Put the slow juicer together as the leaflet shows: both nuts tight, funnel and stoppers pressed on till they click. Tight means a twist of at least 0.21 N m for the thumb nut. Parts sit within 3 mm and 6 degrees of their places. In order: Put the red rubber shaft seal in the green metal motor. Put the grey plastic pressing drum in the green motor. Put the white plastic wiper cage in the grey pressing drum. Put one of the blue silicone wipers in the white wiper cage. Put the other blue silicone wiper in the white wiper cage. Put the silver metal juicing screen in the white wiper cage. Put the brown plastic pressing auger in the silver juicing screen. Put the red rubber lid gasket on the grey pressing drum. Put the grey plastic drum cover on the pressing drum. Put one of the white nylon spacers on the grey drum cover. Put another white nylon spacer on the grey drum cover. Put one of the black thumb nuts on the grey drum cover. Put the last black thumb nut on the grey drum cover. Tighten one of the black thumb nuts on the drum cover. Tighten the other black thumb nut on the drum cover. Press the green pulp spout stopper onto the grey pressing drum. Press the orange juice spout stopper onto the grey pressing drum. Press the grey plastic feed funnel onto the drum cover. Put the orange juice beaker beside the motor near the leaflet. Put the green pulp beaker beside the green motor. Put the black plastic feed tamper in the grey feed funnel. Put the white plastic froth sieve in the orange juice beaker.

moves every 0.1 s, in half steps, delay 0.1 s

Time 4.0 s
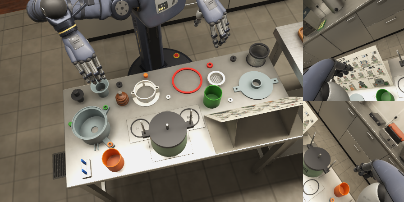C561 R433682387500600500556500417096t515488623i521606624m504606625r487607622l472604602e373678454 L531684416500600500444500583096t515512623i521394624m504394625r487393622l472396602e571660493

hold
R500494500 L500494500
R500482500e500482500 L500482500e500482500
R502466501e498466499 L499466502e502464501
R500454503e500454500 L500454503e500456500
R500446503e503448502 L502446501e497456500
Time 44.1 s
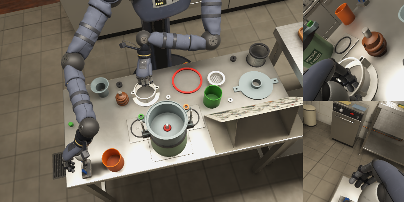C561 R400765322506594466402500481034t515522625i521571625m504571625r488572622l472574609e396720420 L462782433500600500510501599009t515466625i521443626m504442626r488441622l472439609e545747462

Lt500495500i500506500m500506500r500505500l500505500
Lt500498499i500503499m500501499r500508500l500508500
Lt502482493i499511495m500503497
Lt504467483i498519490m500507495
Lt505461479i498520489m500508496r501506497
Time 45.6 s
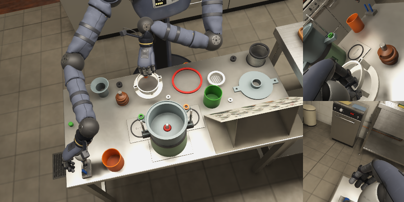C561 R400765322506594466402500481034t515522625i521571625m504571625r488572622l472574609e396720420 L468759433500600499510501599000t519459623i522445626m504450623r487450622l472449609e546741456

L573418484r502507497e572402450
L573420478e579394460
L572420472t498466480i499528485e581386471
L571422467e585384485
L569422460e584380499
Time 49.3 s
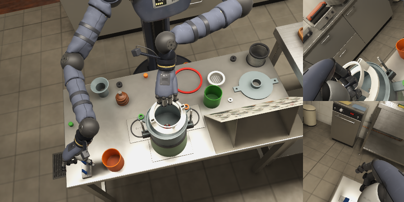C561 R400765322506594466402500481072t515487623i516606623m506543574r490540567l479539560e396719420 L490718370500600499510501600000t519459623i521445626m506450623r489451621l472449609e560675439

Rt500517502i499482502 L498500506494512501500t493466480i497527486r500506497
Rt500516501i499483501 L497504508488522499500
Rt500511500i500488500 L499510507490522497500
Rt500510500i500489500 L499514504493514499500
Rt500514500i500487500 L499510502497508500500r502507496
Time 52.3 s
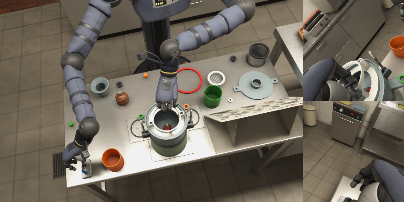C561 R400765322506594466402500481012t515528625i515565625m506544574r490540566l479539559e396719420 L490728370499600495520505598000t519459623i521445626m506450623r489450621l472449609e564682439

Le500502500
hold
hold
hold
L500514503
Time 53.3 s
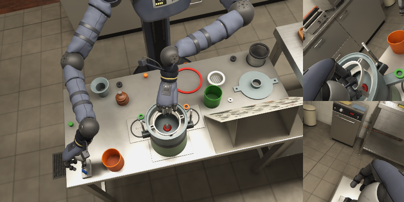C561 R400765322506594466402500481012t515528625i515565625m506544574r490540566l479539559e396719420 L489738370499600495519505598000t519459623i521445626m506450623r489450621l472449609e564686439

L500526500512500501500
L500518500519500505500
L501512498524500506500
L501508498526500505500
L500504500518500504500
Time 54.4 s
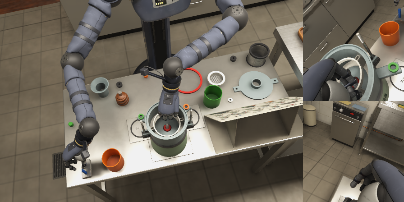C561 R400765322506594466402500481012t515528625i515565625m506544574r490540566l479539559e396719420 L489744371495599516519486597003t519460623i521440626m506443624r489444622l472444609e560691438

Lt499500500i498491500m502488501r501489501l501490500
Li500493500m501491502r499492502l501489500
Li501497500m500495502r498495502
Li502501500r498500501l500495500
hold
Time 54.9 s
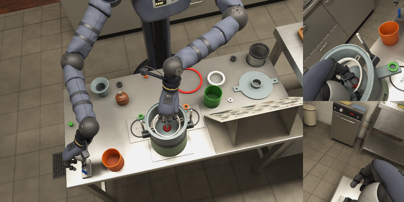C561 R400765322506594466402500481012t515528625i515565625m506544574r490540566l479539559e396719420 L489744371495599516519485597013t519461624i521432626m507433626r489435623l473431609e560691438

hold
R500514500 Li500501500
R499530502
R499540502
R500542500 L500500500
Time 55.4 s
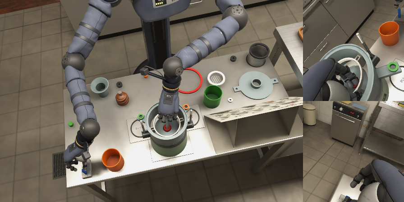C561 R399769322506594466402500481012t515528625i515565625m506544574r490540566l479539559e397720420 L489744371495599516519485597012t518461624i522434626m507433626r488436623l473430609e560691438

R503540500
R502530501
R500516500
hold
hold
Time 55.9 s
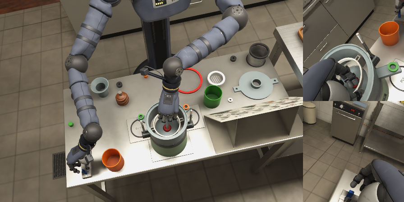C561 R399777322506594466402500481012t515528625i515565625m506544574r490540566l479539559e399724421 L489744371495599516519485597012t518461624i522434626m507433626r488436623l473430609e560691438

hold
Rt500507500i500496500
hold
Rt500507500i500495500
Rt500506500i500495500
Rt500505500i500495500
Rt500505500i501495500
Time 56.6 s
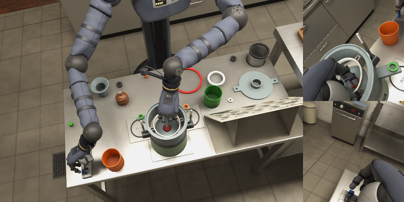C561 R400777322506594466402500481001t515536625i516560625m506544574r490540566l479539559e399724421 L489744371495599516519485597012t518461624i522434626m507433626r488436623l473430609e560691438

Rt500506500i501495500
Rt500502499i500498499
Rt501506497i501494497m500500499r500500499l500500499
Rt501510496i502490496m500500497r500500497l500500497
R502492501t501512495i502489496l501500497 L501488498
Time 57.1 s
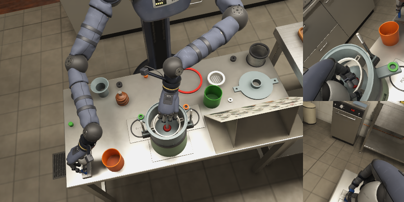C561 R400777322506594466402500481000t515539625i516557625m506544574r490540566l479539559e399724421 L489744371495599516519485597012t518461624i522434626m507433626r488436623l473430609e560691438

R502476501t501511496m500500497r500500497 L502468494
R502458501m500500497r500500497l501501497 L503452492
R502444501501496498500m500500497 L508444493m499500500r500499500
R512428504501490498500m500500497r500500497e474470500 L524448506i500499500r500498500
R529416512500484500500m500500497r500500497l500500498 L543458526i500498500
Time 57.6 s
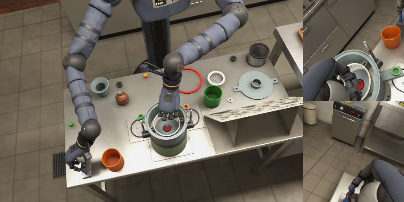C561 R400769322507594466402500480000t515540624i516556625m506544569r490540561l479540555e397721421 L490735369495599516519485597011t518460623i522434626m507433626r488435623l473430609e559687438

R545412520500480500500 L566474546498500499500m499499500r499498499
R560416524500478500500m500500497r500501497l500501498 L582488561i500498500m499499500r499498499e600492535
R570424527500474500500 L587502568498500499500r499498499e602496544
R574432529500470500500m500500497l500501499e489484501 L586512569m499500500r500499499e600504550
R572442528501466498500e490478503 L583516569500500500500m499500500e594510558
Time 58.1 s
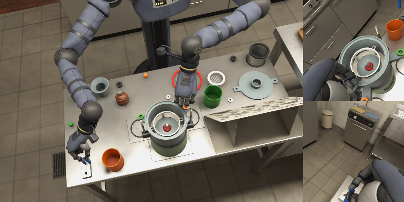C561 R413747327513594468408500462000t515540624i516556625m506544565r490541557l479541552e390715422 L508729381496599514519487597013t518460623i522432626m505432626r487432622l473430609e581684445

R570444527501464498500m500501498r499501499l500501499 L583518569498500499500
R571454530500464500500 L583524572498500499500
R567458524500466500500 L584522571498500499500
R564464522500464500500 L583524569498500499500
R563466523501464498500 L580526570497500498500e567508587
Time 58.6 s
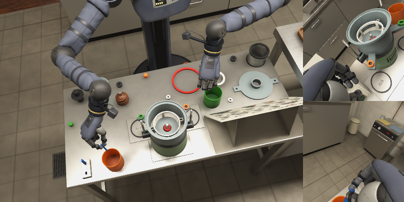C561 R433733335522594474425500434000t515540624i516556625m506545563r490542556l478542551e389711422 L531734400496599511518490598013t518460623i522432626m504432626r487432621l473430609e606688463

R562466525501464498500 L580526570497500498500
R560468524500464500500e506490492 L580526570497498498500
R561470522498464499500e506488492 L580528570496498499500
R566472523498464499500e510492490 L580530570
R566472526500466500500 L580530570498500499500
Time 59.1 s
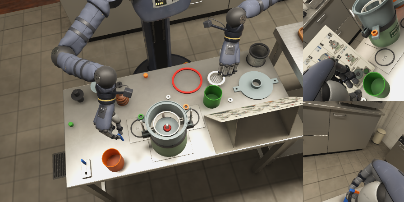C561 R451724341530594483452500413000t515540624i516556625m506545563r490542556l478542551e391709420 L554741419498600506517494598013t518460623i522432626m504432626r487432621l473430609e623691491

R569472526500466500500 L580528570497500498500
R573472526501464498500 L580530570497500498500
R576472529501464498500 L578532569496500499500
R584474532500466500500t502510496r500501499 L578532569
R590474534500468500500 L580532570498500499500
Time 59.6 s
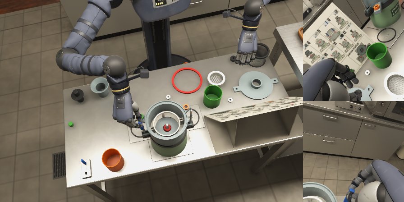C561 R473716350534594495486500401000t515540624i516556625m506545563r490542556l478542551e400708413 L578751440499600503517498598013t518460623i522432626m504432626r488432621l473430609e627691532

R594478535500470500500 L578534569498498499500
R597484535500474500500e555492475 L578536569498498499500
R593496534501478498500 L578536566498500499500e469480582
R582512531500482497500 L576536565e468484571
R563528523498484499500 L564534555498500499500
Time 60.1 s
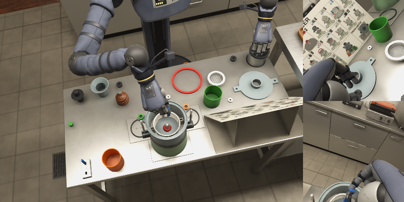C561 R496712359534594504510500400000t515540624i516556625m506545563r490543556l478542551e412707408 L598759457500600501517499599013t518460623i522432626m504432626r487432621l473430609e621686554

R537542514500488500500 L545532540
R516550505 L524522524
R504552501501498498500 L508508509
R499546502
R497540500 L500500500
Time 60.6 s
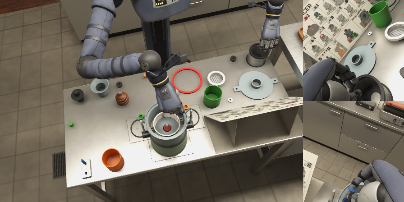C561 R506723362534594507519500402000t515540624i516556625m506545563r490543556l478542551e417713408 L609766466500600500517500599013t518460623i522432626m504432626r487432621l473430609e616684561

R500530500
R500514500
hold
hold
Lt500502501i500498500
Lt499512503i500489502m500494501r500505498l500501500
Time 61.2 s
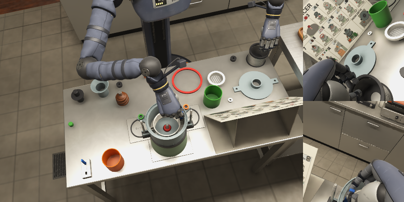C561 R506729362534594507519500402000t515540624i516556625m506545563r490543556l478542551e415717410 L609766466500600500517500599013t518460623i522431626m504432626r488432621l473430609e617684561

Lt498529504i501476501m500483502r501521485l503513495
Lt497544500i502472499m501469501r502527467l506528480
Rt503510497 Lt498536498i502475496m502473500r502521457l506529461
Lt499526496i501485497m502482499r502509464l502517458
Lm501489498r501501478l501503471
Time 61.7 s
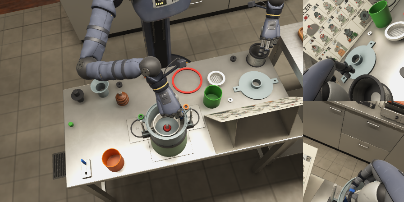C561 R506729362534594507519500402000t516540624i516556625m506545563r490543556l478542551e415717410 L609766466500600500517500599088t515503625i523399625m506402627r490461582l478462580e617684561

Ll501499488
Lr500499495l500499496
hold
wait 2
R499500502497500500500
R498502503496500499500
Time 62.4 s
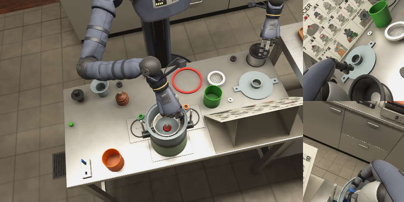C561 R506729362534594507519500402000t516540624i516556625m506545563r490543556l478542551e415717410 L609766466500600500517500599096t515512623i524395624m506394626r490460566l478461559e617684561

R498504506494500498500
R497504508494500498500
R496504505494502498500
R499508502
R500510500500500500500
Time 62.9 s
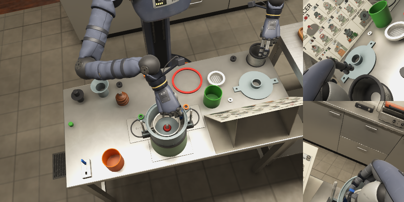C561 R506730363535594502518495402000t516540624i516556625m506545563r490543556l478542551e413718411 L609766466500600500517500599096t515512623i524395624m506394626r490460566l478461559e617684561

R500510500
R500510500
R500510500
R500510500
R500510500
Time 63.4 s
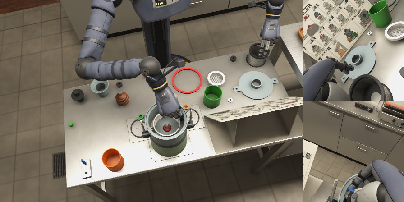C561 R506733363535594501518495402000t516540624i516556625m506545563r490543556l478542551e413719412 L609766466500600500517500599096t515512623i524395624m506394626r490460566l478461559e617684561

R500510500
R499510502
R500510500
R500510500t501510496
R501510498
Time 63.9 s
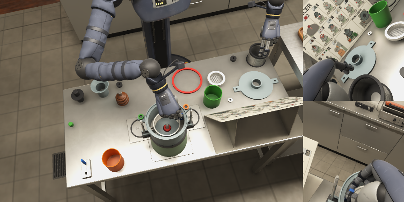C561 R506736363535594502518495402000t516540624i516556625m506545563r490543556l478542551e412721412 L609766466500600500517500599096t515512623i524395624m506394626r490460566l478461559e617684561

R500510497
R500510497
R501510498
R502510497
R502510497e497496500
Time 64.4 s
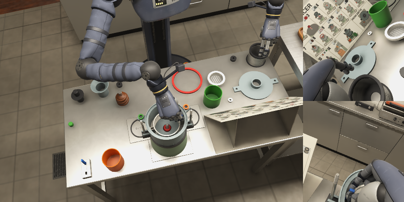C561 R506738363535594502518495402000t516540624i516556625m506545563r490543556l478542551e412722413 L609766466500600500517500599096t515512623i524395624m506394626r490460566l478461559e617684561

R501510498e497496500
R498510499
R500510500
hold
hold
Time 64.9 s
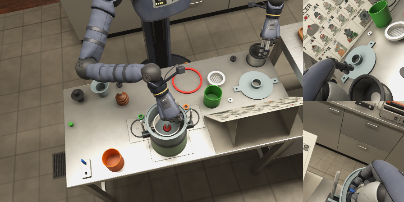C561 R506741362535594502518495402000t516539624i516555625m506545563r490543556l478542551e412722413 L609766466500600500517500599096t515512623i524395624m506394626r490460566l478461559e617683561

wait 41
Rt501510497i502489496
hold
hold
hold
hold
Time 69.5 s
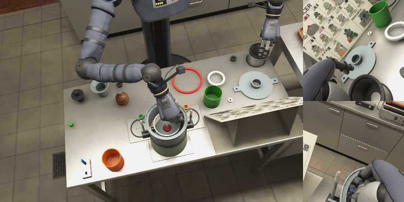C561 R506741362535594502518495402000t516539624i517555625m506545563r490543556l478542551e412722413 L609766466500600500517500599096t515512623i524395624m506394626r490460566l478461559e617683561

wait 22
Rt502511497
hold
hold
hold
hold
hold
hold
hold
hold
hold
Rt501506498i500494498
